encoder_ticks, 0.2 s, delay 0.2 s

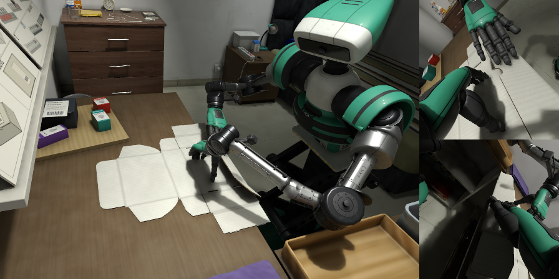R joints 22 52 -14 129 81 -71 -54, 423 -137 762, 24 10 -97, 0 99 11, 29, tips 56 104 74, 26 140 101, 5 155 99, -14 149 92, -40 123 85. L joints 71 33 -59 100 83 -71 -36, 505 3 775, 4 -2 -100, 0 100 -2, 96, tips 15 10 123, 21 -106 124, 4 -108 125, -13 -107 122, -28 -104 102. Torso joints 133. Base. Camera 823 692 1402, -34 -75 -56, -93 34 11
2297,2634,1892,3515,2968,1237,1431,29,56,104,74,26,140,101,5,155,99,-14,149,92,-40,123,85,2859,2428,1382,3186,2994,1238,1635,96,15,10,123,21,-106,124,4,-108,125,-13,-107,122,-28,-104,102,133,0,0,2048

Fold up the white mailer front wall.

2251,2657,1943,3557,3012,1229,1479,27,56,104,74,26,143,97,3,151,104,-28,133,107,-40,123,85,2860,2424,1372,3178,2992,1226,1632,87,16,7,124,21,-106,124,7,-97,127,-13,-107,122,-28,-104,102,132,0,0,2048
